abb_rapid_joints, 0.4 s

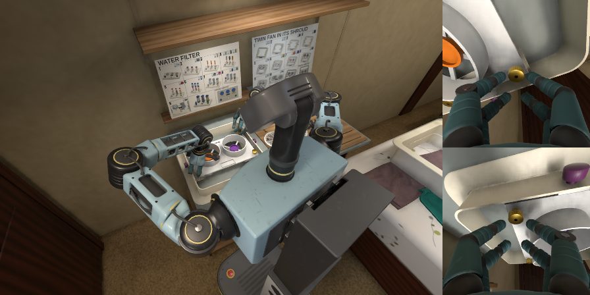R joints 79 64 -84 95 -79 66 51, 529 -248 90, 17 41 -90, -92 40 1, 29, tips 18 -23 131, 19 23 131, -19 16 129, -19 -16 129. L joints 103 21 -111 106 -94 81 -137, 442 71 78, 17 19 -97, -76 65 0, 30, tips 19 23 131, 19 -23 131, -19 -16 129, -19 16 129. Torso joints 649. Base. Camera -133 283 828, 59 -37 -72, -58 -81 -6
T_ROB_R: MoveAbsJ [78.7,63.6,-84.0,94.7,-78.7,65.5,50.5], vmax, fine, tool0;
T_ROB_R: g_MoveTo 29.4;
T_ROB_R: Set_thumb [18.1,-23.0,130.9];
T_ROB_R: Set_index [18.6,22.6,131.0];
T_ROB_R: Set_middle [-18.6,15.7,129.1];
T_ROB_R: Set_ring [-18.6,-16.4,129.2];
T_ROB_L: MoveAbsJ [102.9,21.0,-111.1,105.7,-94.0,81.0,-136.5], vmax, fine, tool0;
T_ROB_L: g_MoveTo 30.2;
T_ROB_L: Set_thumb [18.9,23.0,130.6];
T_ROB_L: Set_index [18.6,-23.4,130.8];
T_ROB_L: Set_middle [-18.6,-15.9,129.1];
T_ROB_L: Set_ring [-18.6,15.9,129.2];
Set_torso [649.1];
Set_base [0.0,0.0,0.0];

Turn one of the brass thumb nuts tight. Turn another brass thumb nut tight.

T_ROB_R: MoveAbsJ [80.5,50.3,-83.6,72.9,-68.5,88.2,-2.9], vmax, fine, tool0;
T_ROB_R: g_MoveTo 29.8;
T_ROB_R: Set_thumb [18.1,-22.8,130.9];
T_ROB_R: Set_index [18.6,22.9,130.8];
T_ROB_R: Set_middle [-18.6,22.6,131.2];
T_ROB_R: Set_ring [-18.6,-22.2,130.7];
T_ROB_L: MoveAbsJ [101.0,14.9,-111.0,93.2,-80.2,89.7,-89.9], vmax, fine, tool0;
T_ROB_L: g_MoveTo 29.2;
T_ROB_L: Set_thumb [18.9,22.7,130.7];
T_ROB_L: Set_index [18.6,-22.6,130.9];
T_ROB_L: Set_middle [-18.6,-22.8,131.2];
T_ROB_L: Set_ring [-18.6,22.5,130.8];
Set_torso [648.2];
